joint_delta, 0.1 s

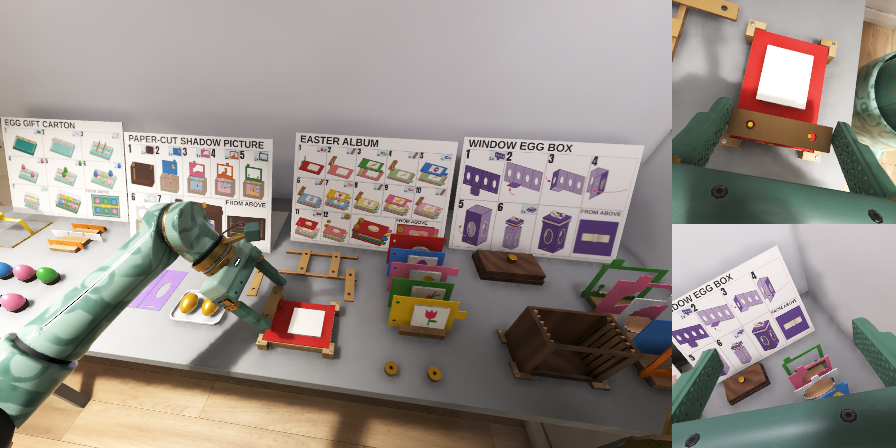R joints 150 22 48 124 53 131 -153, 131 -635 430, 62 -62 -48, -73 -67 -8, 110. L joints 70 13 -58 79 -126 109 -97, 489 -27 87, -31 -51 -80, -87 50 2, 85. Torso joints 262. Base. Head -22 39. Camera 177 -33 508, 72 -29 -63, -38 -93 0

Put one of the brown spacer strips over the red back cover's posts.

L498498499497499497499490 E500500
